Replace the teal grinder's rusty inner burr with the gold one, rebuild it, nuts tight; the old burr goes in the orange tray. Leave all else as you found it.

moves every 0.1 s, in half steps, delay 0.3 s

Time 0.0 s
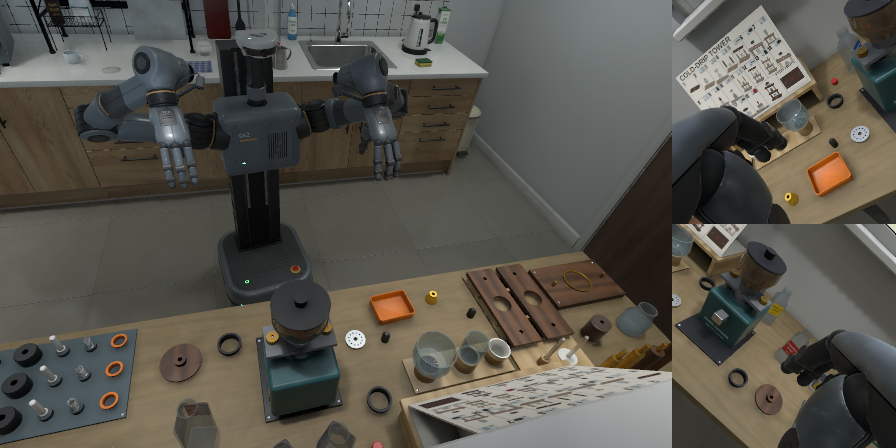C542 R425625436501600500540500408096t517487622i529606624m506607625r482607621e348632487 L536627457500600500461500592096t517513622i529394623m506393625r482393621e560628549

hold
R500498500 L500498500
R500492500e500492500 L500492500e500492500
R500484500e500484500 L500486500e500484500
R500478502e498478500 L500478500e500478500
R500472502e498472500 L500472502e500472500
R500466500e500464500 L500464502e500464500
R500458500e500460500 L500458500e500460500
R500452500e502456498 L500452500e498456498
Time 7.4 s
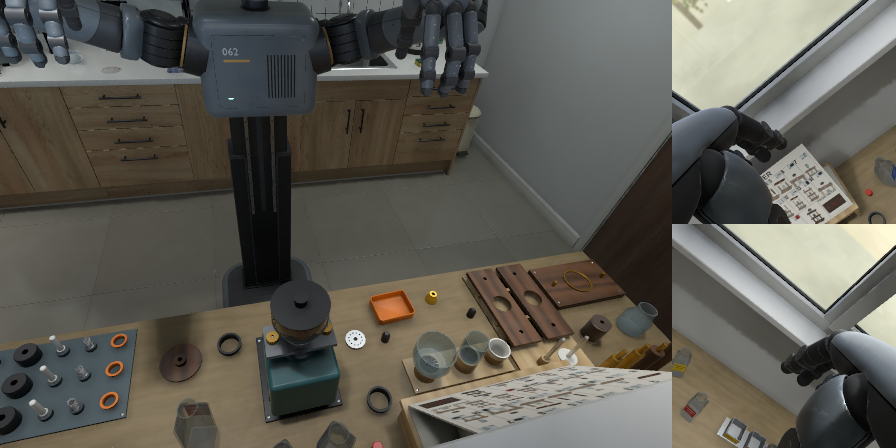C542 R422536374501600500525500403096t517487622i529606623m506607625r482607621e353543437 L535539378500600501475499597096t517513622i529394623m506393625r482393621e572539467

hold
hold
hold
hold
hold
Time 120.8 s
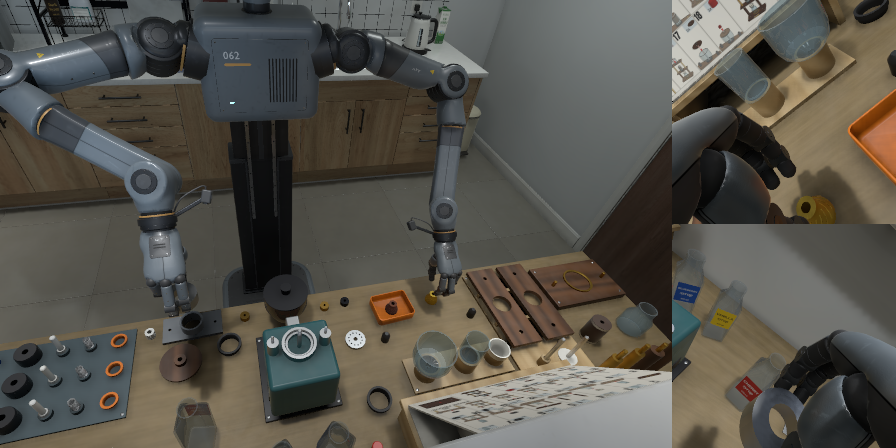C542 R441648363501600500527499404051t517513623i527580624m506580625r486543556e354577425 L592704424499600500473500596034t517479623i526428624m506428624r487460566e586592509

L504542497500500498500
L502548500
L502540502
L500522500
hold
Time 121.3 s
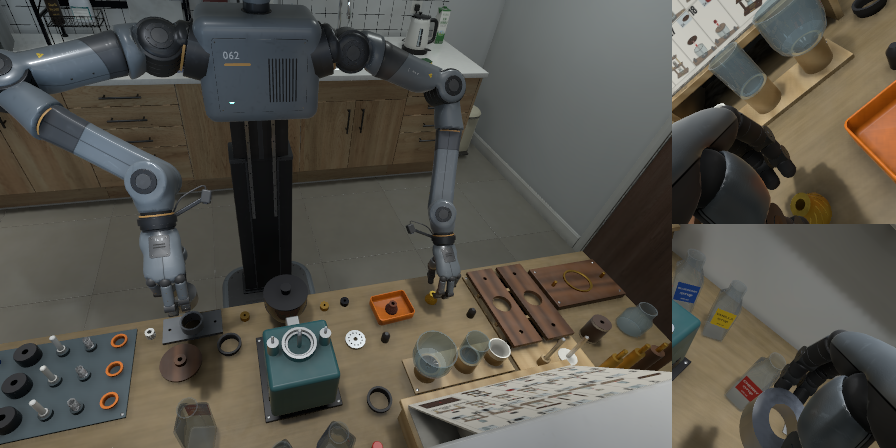C542 R441648363501600500527499404051t517513623i527580624m506580625r486543556e354577425 L592710424500600500473500596034t517479623i526428624m506428624r487460566e584600509

hold
hold
Lt500497500i500501500m500502500
Lt500495500i500504500m500504500
Rt500521497i500491500m500489497
Lt500496500i500504500m500504500
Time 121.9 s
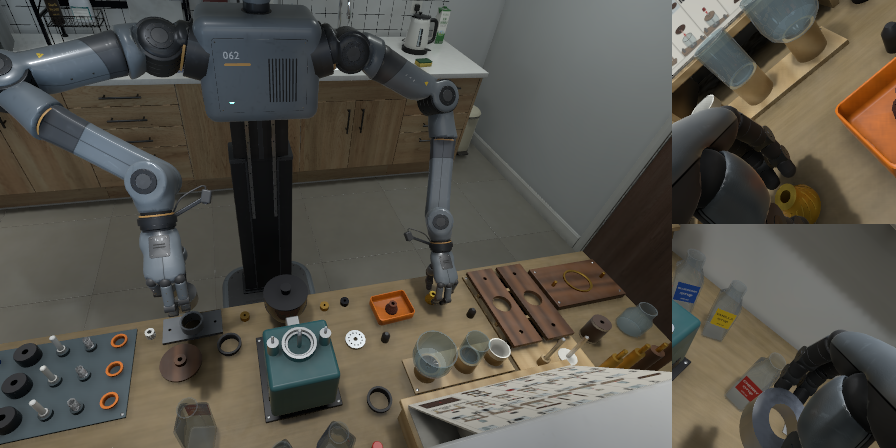C542 R441648363501600500527499404051t517513623i527580624m506580625r486543556e354577425 L592714424500600500473500596034t517479623i526428624m506428624r487460566e583603509

Lt500496500i500503500m500504500
Li500503500m500504500
Lt500497500i500503500m500504500
Lt500496500i500504500m500504500
Lt500496500m500504500
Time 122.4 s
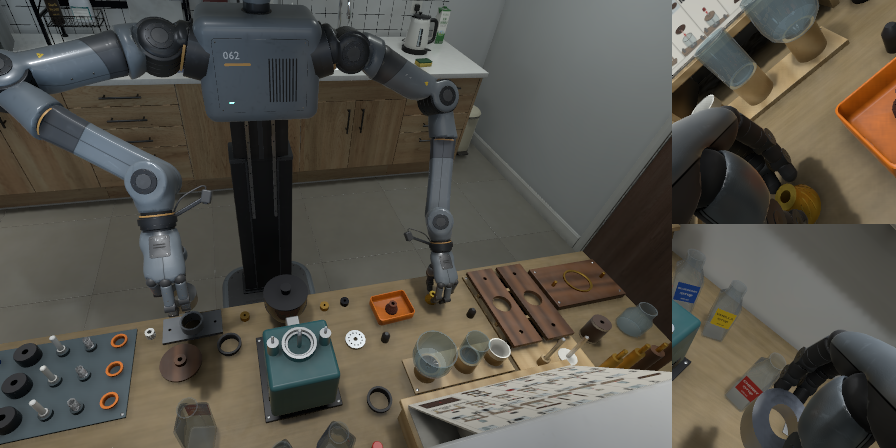C542 R441648363501600500527499404051t515513623i527580625m506580624r486543556e354577425 L592714424500600500473500596022t517472623i525433624m506434624r487460566e583603509

Rt503521497i500491499 Lt500501500i500504500m500504500
Lt500499500i500499500m500501500
Lt501494499i500501500m500502499
L500500502t501487497i500503499m500503498r500500497
Lt501485495i500505498m500505497
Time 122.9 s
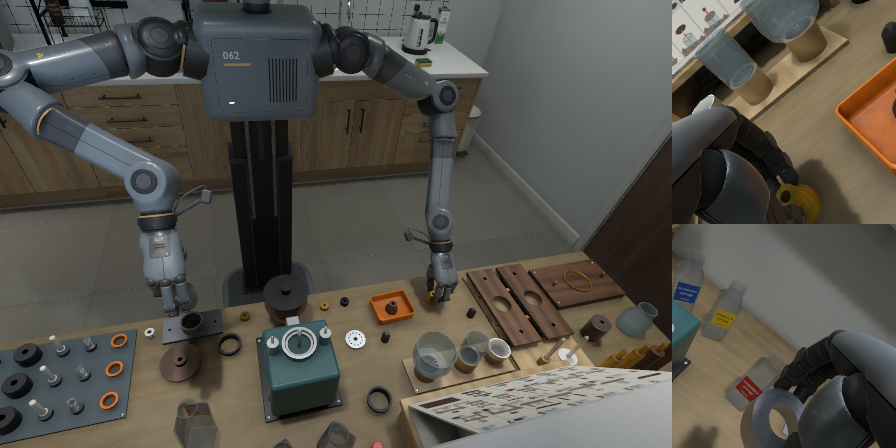C542 R441648363501600500527499404051t516513623i527580625m506580624r486543556e354577425 L592714424500600500473500596016t517471624i525438624m506438625r487460566e583603509

Lt501487496i500506498r500500497
Li499507498m500507497r500500497
Lr500500497
Lr500500497
hold
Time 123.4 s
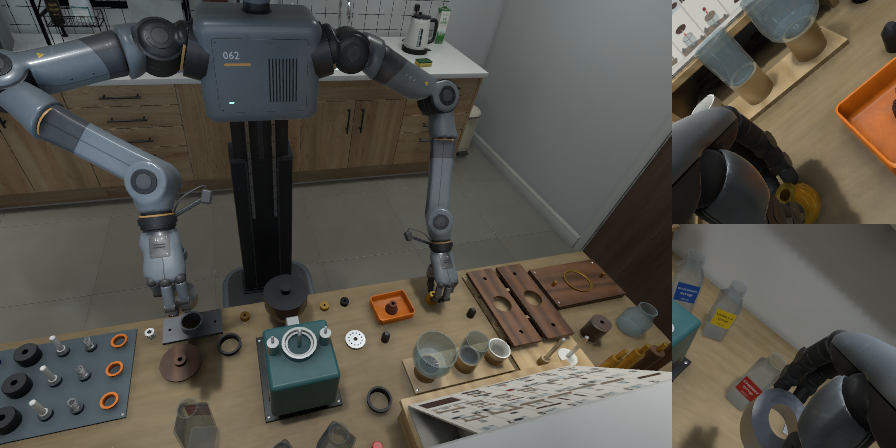C542 R441648363501600500527499404051t516513623i527580625m506580624r486543556e354577425 L593714424500600500473500596013t517467623i525437624m506438624r487460563e583603509

L500494500m500507498r500499497
L500470500
L500442498e523436492
L498416498r500499498e527408494
L495402497e523402494
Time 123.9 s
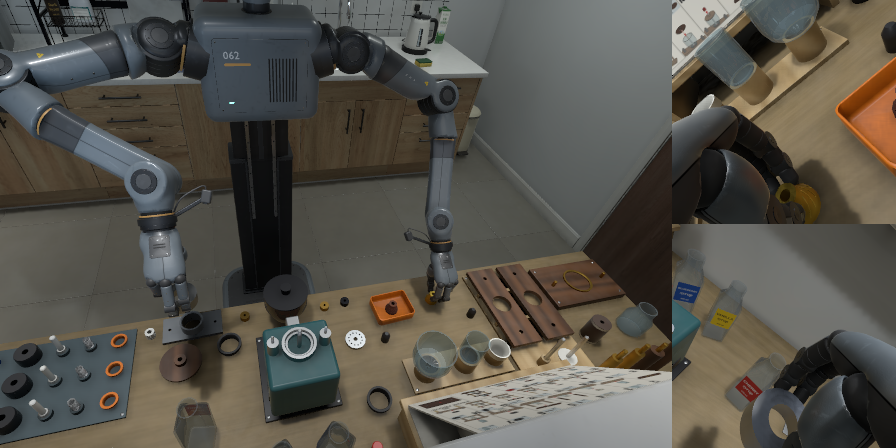C542 R441648363500600500527499404051t516513623i527580625m506580624r486543556e354577425 L592713424500600500473500596013t517467623i525437624m506438624r487459559e584600509

L486398490e517400491
L475402482e510408486
Re500500500 L461410470e504428487
L449418461e500444488
L442428456
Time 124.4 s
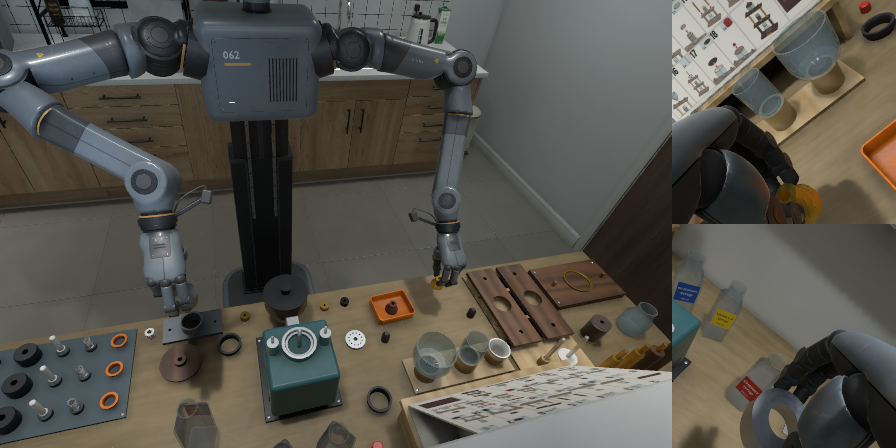C542 R441648363500600500527499404051t516513623i527580625m506580624r486543556e354577425 L590689422501600500473500596013t517468623i525437624m506438625r487458556e589575507

L440430453
Rt503521497i500491499 L434436452
L431438450
L425448447
L421458446
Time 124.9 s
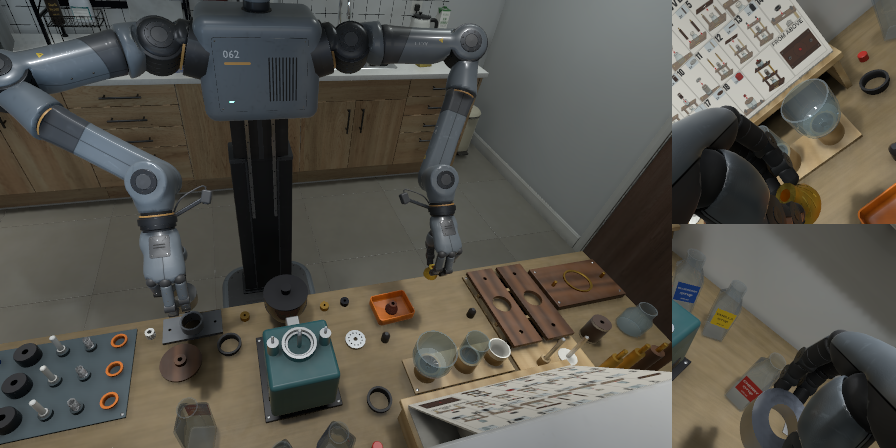C542 R441648363500600500527500404051t516513623i527580625m506580624r486543556e354577425 L576668410500600500473500596013t517468623i525437624m506438625r487458556e589566502

L416472444
L414484443e493526428
L412494445e487530419
L410500445
L411502447
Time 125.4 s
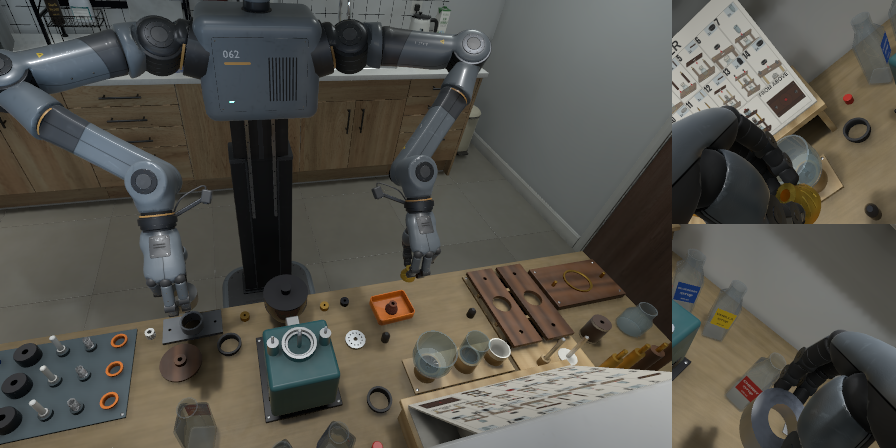C542 R441648363500600500527499404051t517513623i527580625m506580624r486543556e354577425 L555658395500600500473500596013t517467623i525437624m506438625r487458556e589570488

L411502447
L411502447e459532417
L411502447e453528420
L411500447e448526425
L409502448e440526427
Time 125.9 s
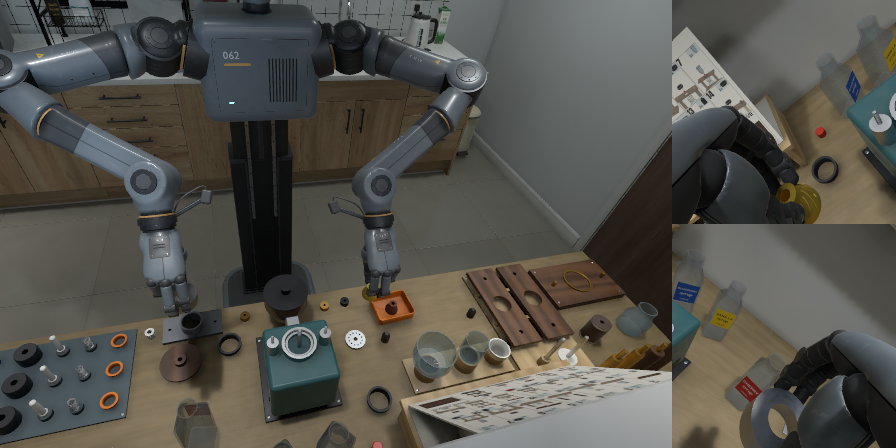C542 R441648363500600500527499404051t517513623i527580625m506580624r486543556e354578426 L531658380501600500473500596013t517467623i525437624m506438625r487458556e581580466

L413502447e437522433
L417502450e434520440
L431500460e444514454
L449500472e459510470
L475498486e477508485
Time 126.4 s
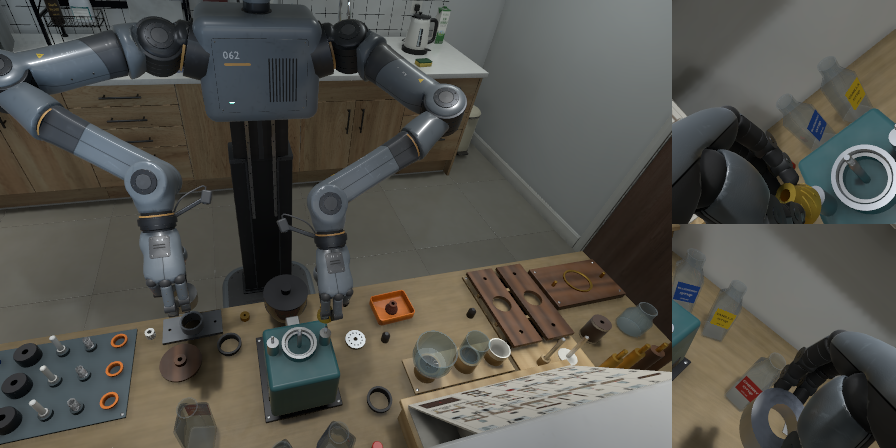C542 R441648363500600500527499404051t517513623i527580625m506580624r486543556e354577425 L507659365501600501473500596013t517467623i525437624m506438625r487458556e564587446

L493496497e495500497
hold
hold
L500498502t500489497m500508497r500499500
hold
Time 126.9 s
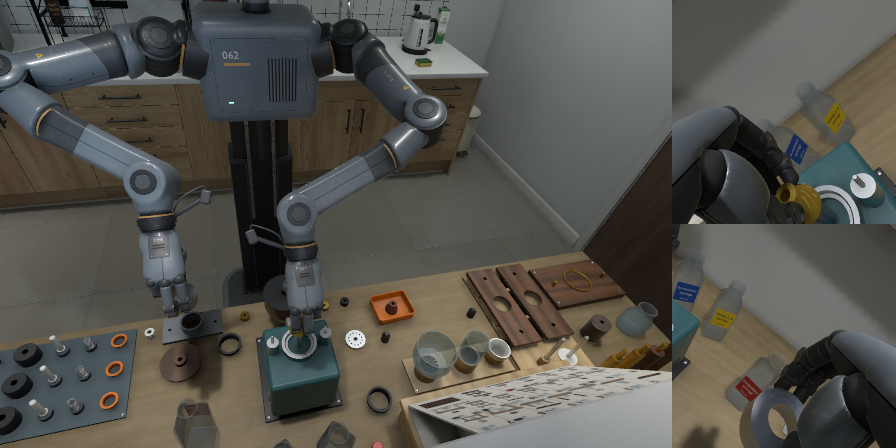C542 R440648363501600500527500404051t517513623i527580625m506580624r486543556e354578426 L498660360501600500473500596013t517467623i525437624m506438625r487458556e558588442

hold
L500498502
hold
hold
L502504502500500498500
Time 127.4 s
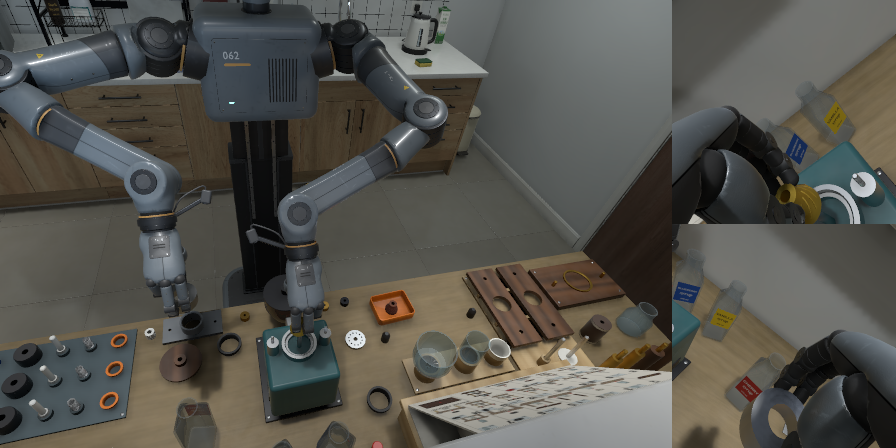C542 R441648363501600500527499404051t517513623i527580625m506580624r486543556e354578426 L498660360501600500473500596013t516468624i525438624m506439625r486457556e558588442

L502510500497500496500t502487497
L500516500497500496500
L500520502
L500526502
L500530502
L500532502
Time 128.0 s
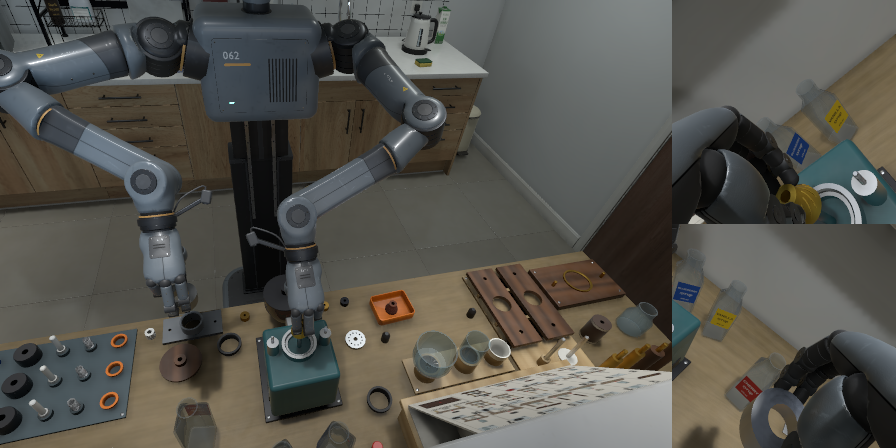C542 R441648363501600500527499404051t517513623i527580625m506580624r486543556e354578426 L498662360503600499473502596013t517468624i525438624m506439625r486457556e557590442

L500532500
L498532500
L500530500e489510498
L500528502
L500522502
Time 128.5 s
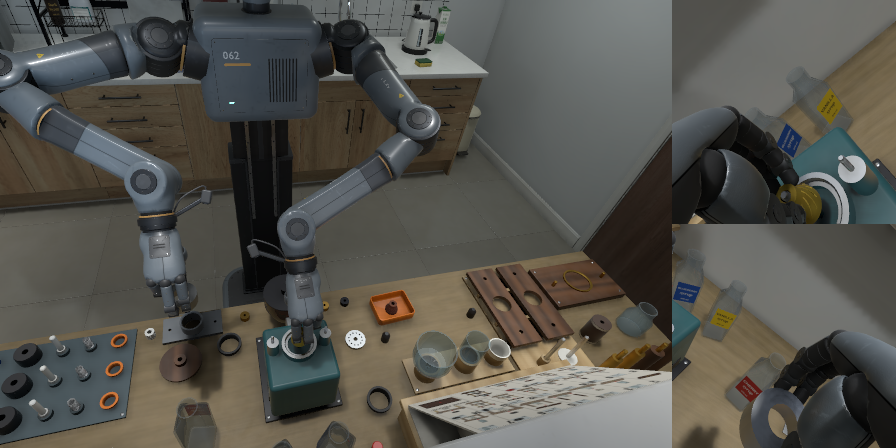C542 R441648363501600500527499404051t517513623i527580625m506580624r486543556e354578426 L498671360503600499473502596013t517468624i525438624m506439625r486457556e555595442

L500512502
hold
L500502502
hold
Lt501490497i500504499m500505498
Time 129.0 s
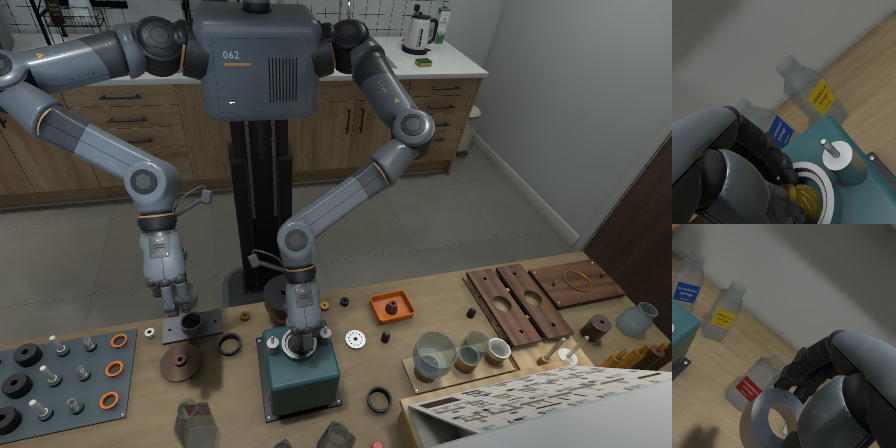C542 R441648363501600500527499404051t517513623i527580625m506580624r486543556e354577426 L498677360503600499473502596013t517468624i525438624m506439625r486457556e554597442

Rt501521497i500491499 Lt500497499i500501500m500502499
Lt500501500i500499500m500499500
Lt500501500i500499500m500499500
Lt500502500i500498500m500498500
Lt500502500i500498500m500498500
Lt500506500i501494500m500494500r500501502
Lt500510500i501490500m500491500r500501505
L500496500t500508500i501493500r500501505
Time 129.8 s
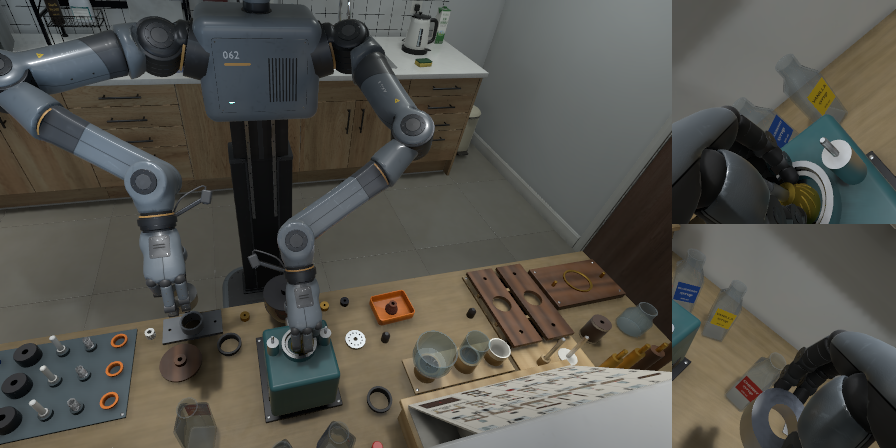C542 R441648363501600500527500404051t517513623i527580625m506580624r486543556e354578426 L498677360503600499473502596019t516471624i525435625m506436625r486457556e554597442

L500484500i500497500r500501505
L500468500r500501505
L500450502r500501504
L503434506r500501503e520462499
L513420518
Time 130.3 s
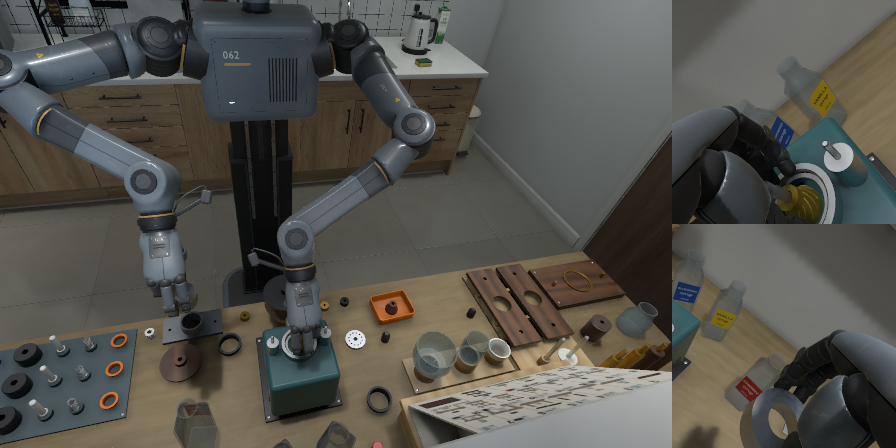C542 R441648363501600500527499404051t517513623i527580625m506580624r486543556e354577426 L498674359503600499473502596036t516480624i526427625m506427625r487459563e555595442

R504498501 L524418537t500499500
R528502500 L542448562
R558508497 L558482584e570474560
R584514495 L566502595
R600518492 L566510595
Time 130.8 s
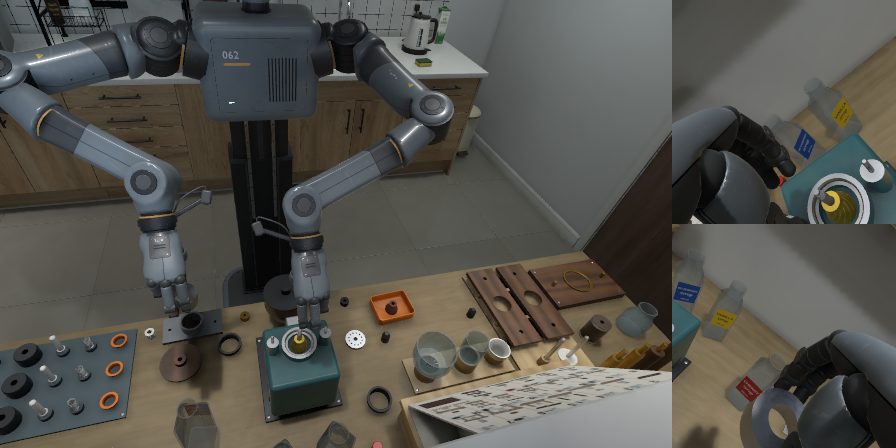C542 R442649363501600500527499404051t516513623i527580625m506580624r486543556e355579424 L503656367503600498474502596036t516480624i526427625m506427625r487460566e566586447

R606520491e583544446 L559526594
R604520492e588538452 L551540591
R604518492e591536459 L540556587502500502500
R602520494e594532467 L531570582
R602518492e595528475 L526582575502500502500
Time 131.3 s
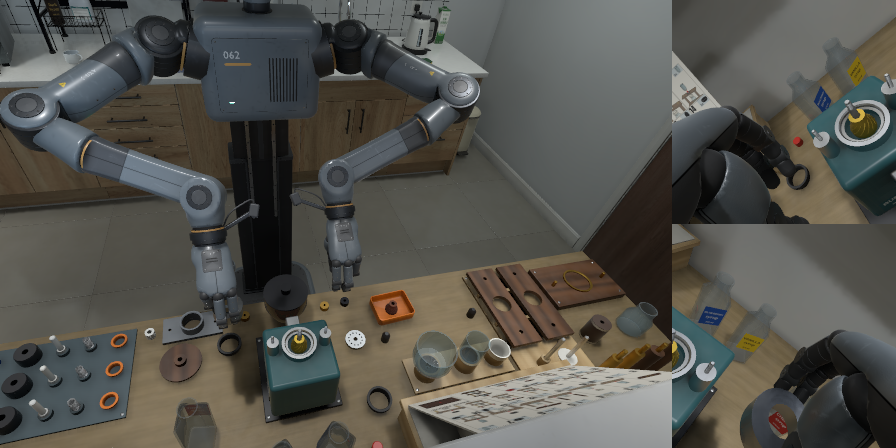C542 R469654360500600500527500404051t517513623i527580625m506580624r486543556e375591411 L519660392503600498473502596036t516479624i526427625m506427625r487460566e581583468

R598518493e592522481 L521588568503500504500
R580514495 L517594558
R558508497 L514598548500500502500
R528504498 L507604533e485552508
L503604518e479554495
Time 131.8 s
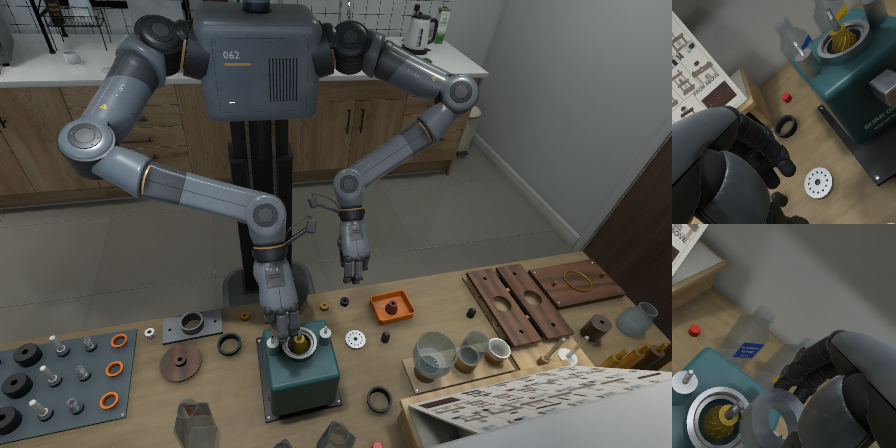C542 R495660359500600500527500404051t517513623i527580625m506580624r486543556e400598405 L526682412500600500473500596036t516479624i526427625m506427625r487460566e584590481

L499586506e478548491
L498562500
L500532500
hold
hold
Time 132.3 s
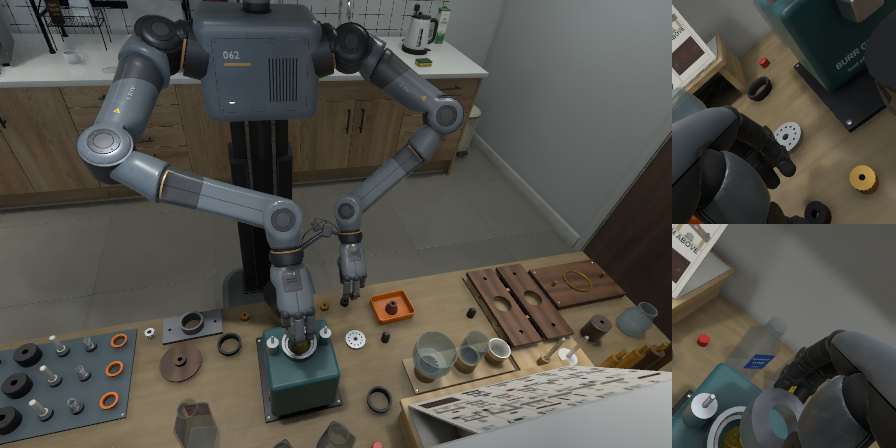C542 R499661358500600500526500404051t517513623i527580625m506580624r486543556e404599404 L526707416500600500473500596036t516479624i526427625m506427625r487460566e579604481

hold
hold
hold
hold
L500500500
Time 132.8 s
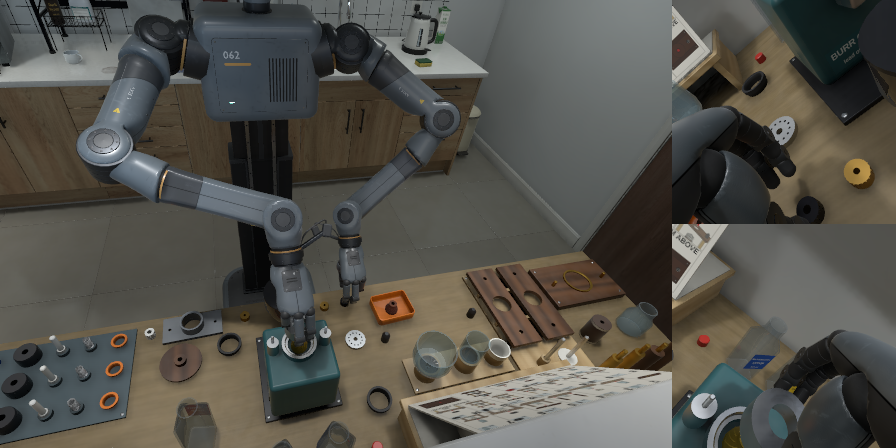C542 R499661358500600500527500404051t517513623i527580625m506580624r486543556e404599405 L527708417500600500473500596036t516479624i526427625m506427625r487460566e579605481

hold
L500498500
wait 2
R502500502499500496500 L500522500
R502504502501500494500 L502544500
R502510502 L502548500
R500514500500500498500 L500540500
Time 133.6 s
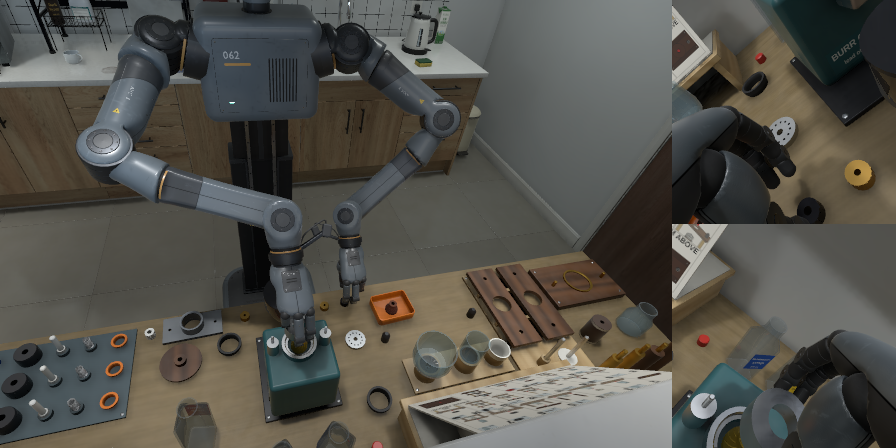C542 R499661358501600500527499404051t517513623i527580625m506580624r486543556e404600405 L527708416500600500473500596036t516479624i526427625m506427625r487460566e578606480

R500520502 L500524500
R498524502 L500508500
R498526500t503521497i500491499m499489498
R500526500
R500528502
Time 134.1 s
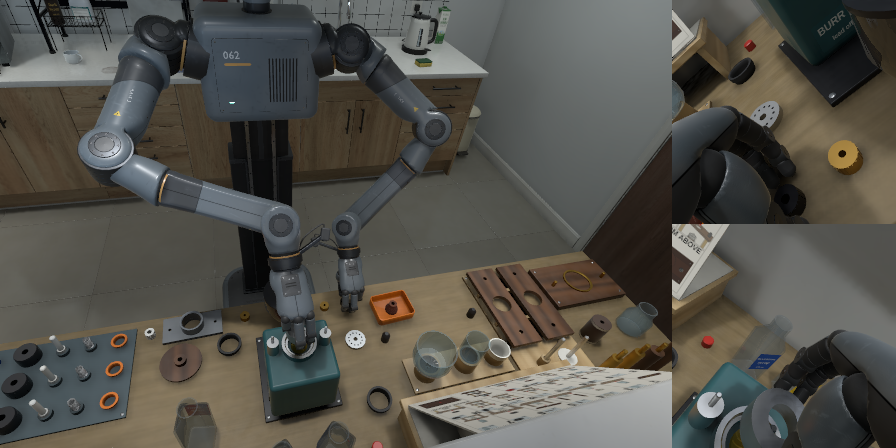C542 R499665358504600500527499404051t517513623i527580625m506580624r486543556e404602406 L527718416500600500473500596036t516479624i526427625m506427625r487460566e575611480

R500528502e507508503 Lt501501499
R500524500e507506503 Le499496494
R500518500e505506503
Re502504502
R500504502
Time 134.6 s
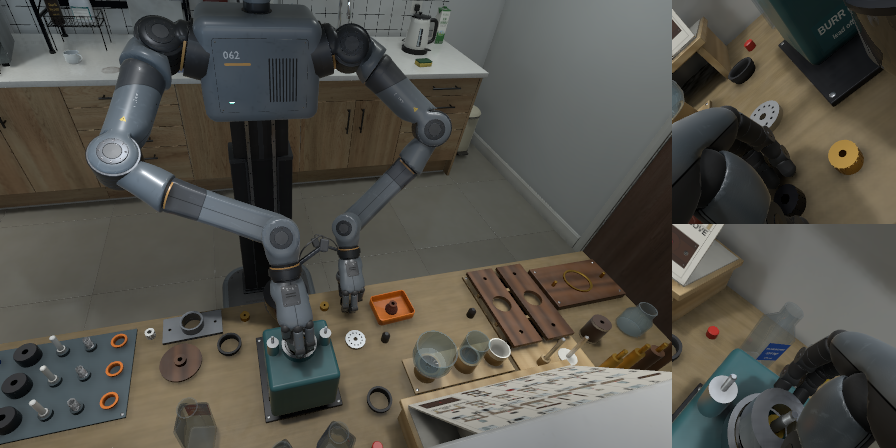C542 R499673358504600500527499404051t517513623i527580625m506580625r486543556e406605407 L527718416500600500473500596036t517479623i526427625m506427625r487460566e575611480

Lt500500501
hold
Rt501516498i500493499m499492498 Lt500498500i500502500m500503500
Rt500505500i500498500m500497500 L500498500t500495500i500505500m500505500
Rt500499500i500501500m500501500 Lt500494500m500505500
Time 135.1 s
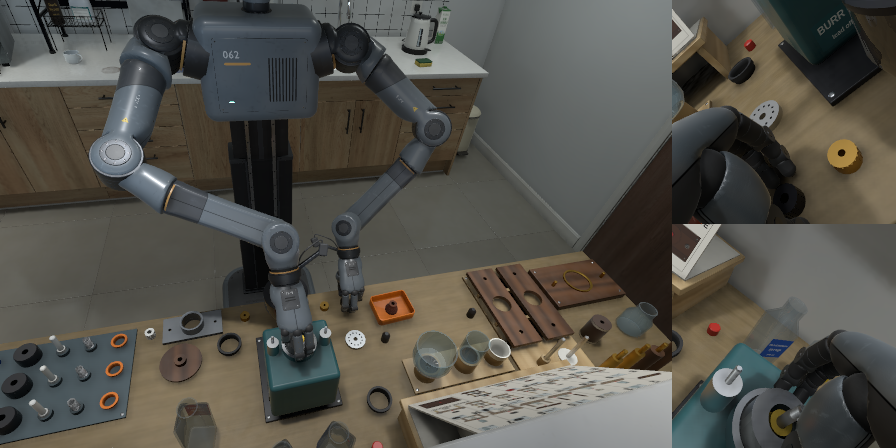C542 R499675358504600500527499404051t517512623i527579625m506580625r486543556e406606408 L527718416500600500473500596036t517480623i526427625m506427625r487460566e575611480

Rt500499500i500501500m500501500 L500498500i500505500m500506500
Rt500498500i500502500m500502500 Lt500496500i500505500m500506500
R500500500t500498500i500502500m500502500 Lt500496500i500505500m500506500
Rt500495500i501505500m500505500r500499502 Lt500496500i500505500m500506500
Rt500491500i501510500m500510500r500499505 Lt500501500i500505500m500501500
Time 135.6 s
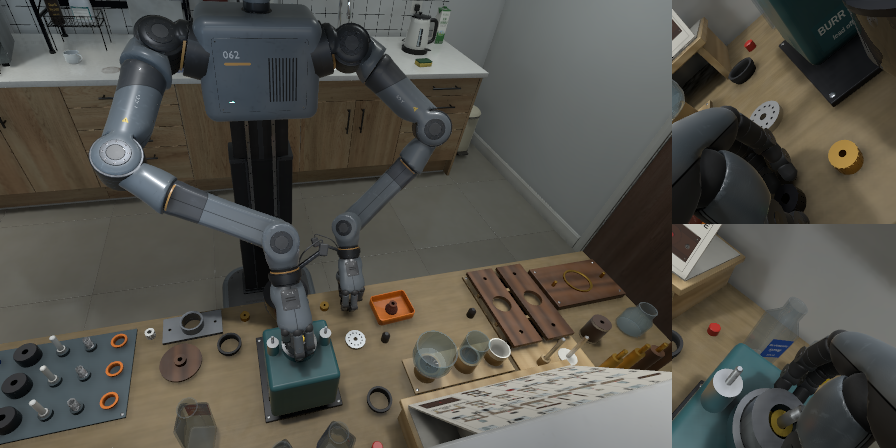C542 R499675358504600500527499404055t517510624i527581625m506582625r486543556e406606408 L527718416500600500473500596024t517474624i525433625m506434625r487460566e575611480

R500496500t500493500r500497506 Li500505500m500500499
R500486500r500498506 Lt500493498i500501499m500504498
R500470500m500501500r500499505 Lt501487497i500502499m500506498r500500498
R500452500r500500504 Lt501489498i500501499m500505499r500500497
R496436501e486470486 Lt501490498i500503499m500505498
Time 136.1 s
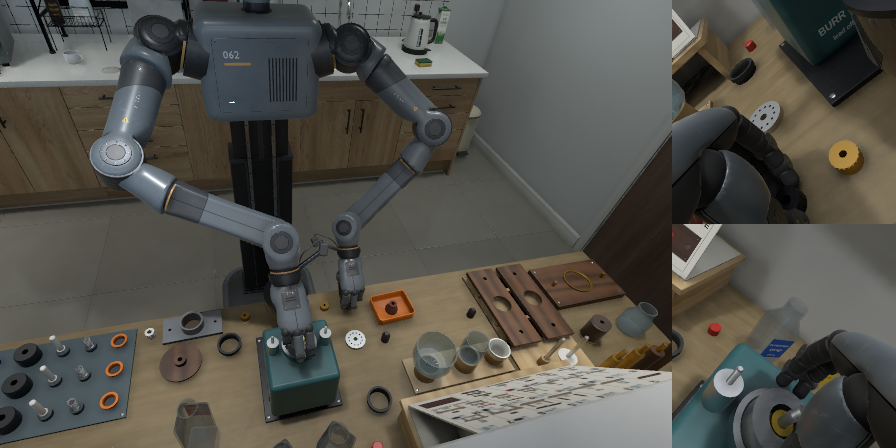C542 R499675358504600500527499404073t517502624i528591625m506592625r487540562e405606407 L527718416500600500473500596020t517475624i525439625m506437625r487460566e575611480

R478424501e468462487 Lt500490498m500506498r500500497
R456424505e446462492 Li500504499r500500497
R425452510e424472506
R401482514e406480519 Lt500489497m500507497r500500497
R391500515e401482530
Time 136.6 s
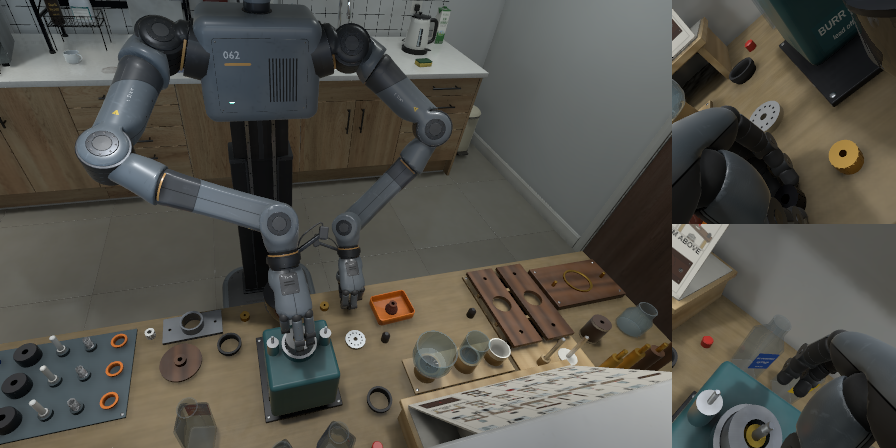C542 R497659359504600500527499404074t517501624i528592625m506592625r487540566e398598405 L527718416500600500473500596017t517472624i525438624m506438625r487460562e575611480

R391502515e403478538 Lt501489497r500499497
R393500515e408472543
R395502517e412466548 Lt501488497
R393502517e417460554 Li500504498r500499499
R393502517e424458559 Lm500507497
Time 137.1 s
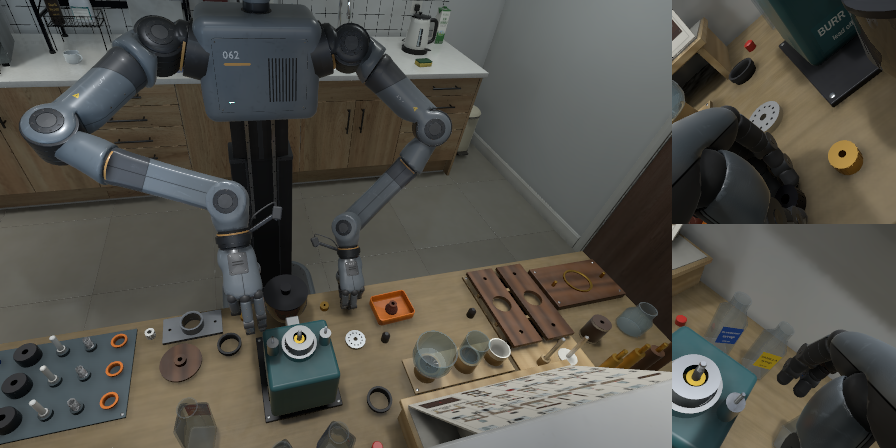C542 R470655362504600499527498404074t517501624i528592625m506592625r487540567e372592413 L527718416500600500473500596017t517472624i525438625m506438625r487459558e575611480

R394510519e431452562 Li500505499r500499499
R398520520 Lt500487497r500499499
R402534524 Lm500508497
R409548529500500502500
R416560532501500504500
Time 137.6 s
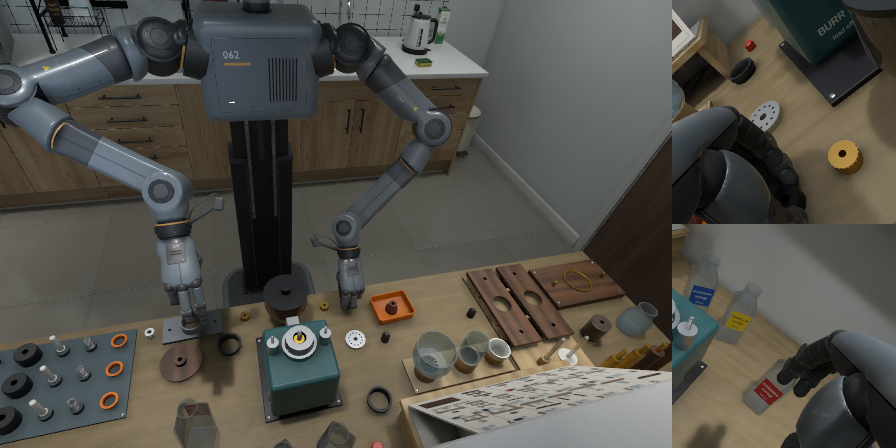C542 R440656367504600500527499404074t517501624i528592625m506592625r487540567e352580429 L527718416500600500473500596017t517472624i525438624m506438625r487458557e575610480

R422568531 Lt501486496
R426572532500500502500
R428574532500500502500
R436580528500500502500
R448588527500500502500
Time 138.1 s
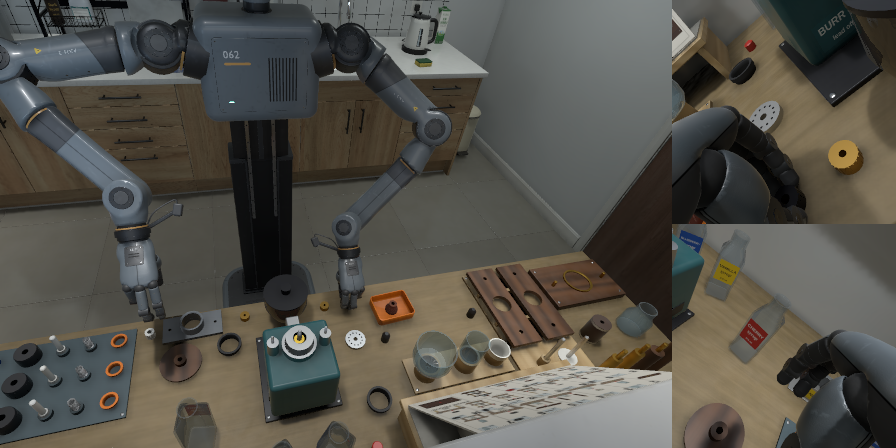C542 R417671374502600500527499404074t517501624i528592625m506592625r487540567e344577441 L527718416500600500473500596017t517472624i525438625m506438625r486457556e575610480

R466598517e505558507
R483598509
R494584503
R498562502
R500530500
